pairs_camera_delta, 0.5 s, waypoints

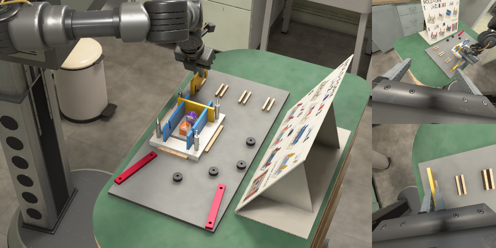R 40 -158 1891, 16 46 88, 90 29 -31, 6. L 179 -474 1893, 23 96 -16, -96 19 -20, 110. Base. Camera 1246, -1 -73 -68

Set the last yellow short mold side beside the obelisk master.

R: position x=-4 y=-38 z=-61 rotation rx=+0.0 ry=+5.9 rz=+5.5 grip=-6 | L: position x=+0 y=+0 z=+0 | base forward=+0 left=+0 turn_left=+0.0
